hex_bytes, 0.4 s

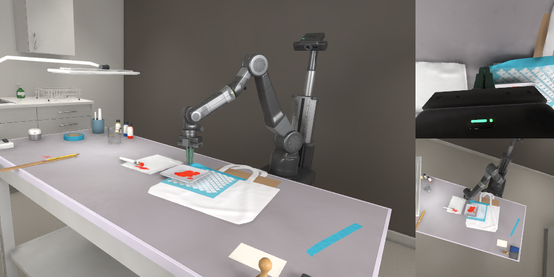R -57 421 1283, 5 100 -6, 88 -7 -47, 2. Camera 450, 2 23 97, 100 -7 0

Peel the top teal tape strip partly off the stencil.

83B80382B8317D181AFFC
